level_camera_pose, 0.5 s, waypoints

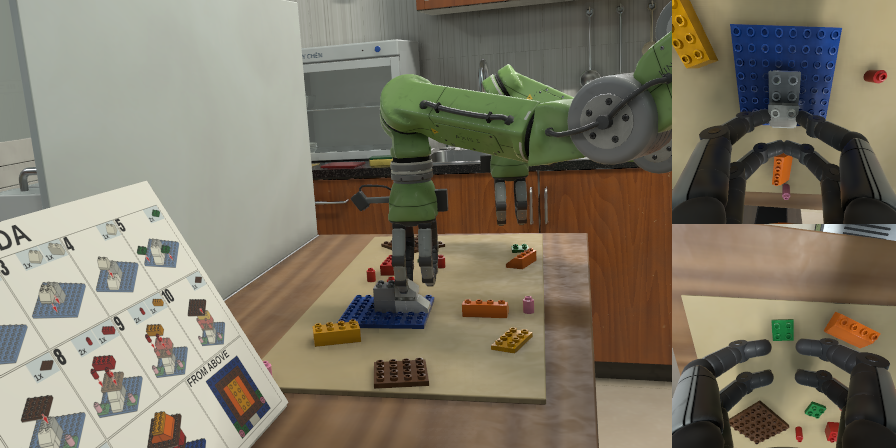R 311 304 1352, 0 100 0, -19 0 -98, 23, tips 18 -19 131, 18 20 131, -18 19 131, -18 -19 131. L 97 305 1030, 0 100 -1, 24 1 97, 25, tips 18 19 146, 18 -22 146, -18 -5 141, -18 5 141. Base. Camera 366, -2 20 98, 100 8 0
R578576588500600500481500402023t500500500i500500500m500500500r500500500 L524576507500600499524501597025t500500500i500500500m500500500r500500500 B500500500

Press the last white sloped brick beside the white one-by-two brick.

L524578507499600500524501597010t500471485i500541477m500522486r500477487
